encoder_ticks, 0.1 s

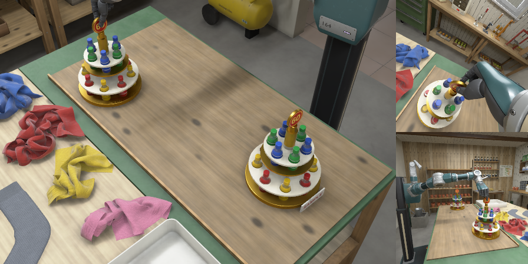R joints 118 47 -124 44 -109 89 -83, 615 -591 289, 16 -9 -98, -23 -97 5, 0, tips 16 39 125, 17 55 126, 6 45 63, -10 43 57, -22 42 51. Torso joints 617. Base. Camera 1460 466 1193, -53 -41 -74, -61 79 0
3391,2587,635,2550,811,3059,1103,0,16,39,125,17,55,126,6,45,63,-10,43,57,-22,42,51,617,0,0,2048

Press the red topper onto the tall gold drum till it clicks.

3374,2586,635,2544,815,3049,1105,0,18,62,115,20,30,114,6,45,62,-10,43,56,-22,42,51,616,0,0,2048
